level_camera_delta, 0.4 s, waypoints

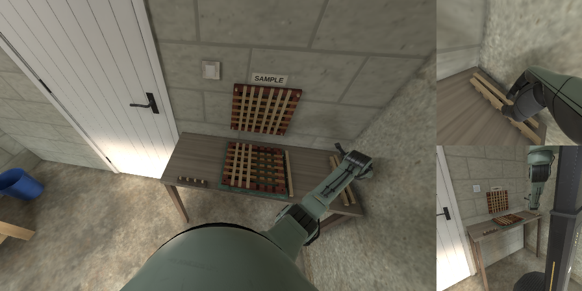R 631 713 434, 0 97 22, 99 -2 10, 7, tips 19 38 148, 21 75 150, 8 52 89, -14 48 79. Base. Head 1 49. Camera 796, 0 76 66, 100 0 0

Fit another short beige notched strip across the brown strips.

R540531494504529499501t500500500i500500500m500500500r500500500 B500500500 E500501
